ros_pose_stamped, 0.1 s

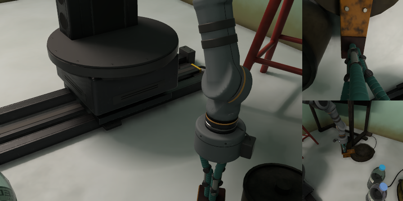R 605 -87 97, 0 0 -100, 0 -100 0, 2. Camera 1009 -527 727, -70 47 -54, 56 83 0
pose: {position: {x: 0.6050, y: -0.0868, z: 0.0967}, orientation: {x: -1.000, y: 0.001, z: 0.000, w: 0.001}}
gripper: {position: 0.0020}

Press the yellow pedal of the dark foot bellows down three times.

pose: {position: {x: 0.6053, y: -0.0882, z: 0.0967}, orientation: {x: -1.000, y: 0.000, z: -0.003, w: 0.001}}
gripper: {position: 0.0000}
